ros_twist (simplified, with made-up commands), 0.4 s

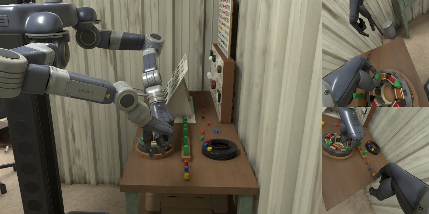R 416 -277 119, 0 0 -100, 82 58 0, 13, tips 15 27 124, 15 67 126, 6 43 74, -10 40 66, -21 39 60. L 405 -78 65, 0 -2 -100, -39 92 -2, 4, tips 15 -33 124, 16 -59 126, 7 -45 63, -10 -43 56, -22 -42 51. Base. Camera 489 -1177 583, -6 94 -33, 100 6 -1

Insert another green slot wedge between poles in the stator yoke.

right_twist: {linear: {x: 0.000, y: 0.000, z: 0.000}, angular: {x: 0.00, y: 0.00, z: 0.00}}
right_gripper: {position: 0.013}
right_thumb: {thumb_x: 0.000, thumb_y: 0.000, thumb_z: 0.000}
right_index: {index_x: 0.000, index_y: 0.000, index_z: 0.000}
right_middle: {middle_x: 0.000, middle_y: 0.000, middle_z: 0.000}
right_ring: {ring_x: 0.000, ring_y: 0.000, ring_z: 0.000}
right_little: {little_x: 0.000, little_y: 0.000, little_z: 0.000}
left_twist: {linear: {x: 0.000, y: 0.000, z: 0.000}, angular: {x: 0.00, y: 0.00, z: 0.00}}
left_gripper: {position: 0.005}
left_thumb: {thumb_x: -0.002, thumb_y: 0.028, thumb_z: 0.007}
left_index: {index_x: -0.003, index_y: -0.023, index_z: 0.008}
left_middle: {middle_x: 0.000, middle_y: 0.000, middle_z: 0.000}
left_ring: {ring_x: 0.000, ring_y: 0.000, ring_z: 0.000}
left_little: {little_x: 0.000, little_y: 0.000, little_z: 0.000}
cmd_vel: {linear: {x: 0.000, y: 0.000}, angular: {z: 0.000}}
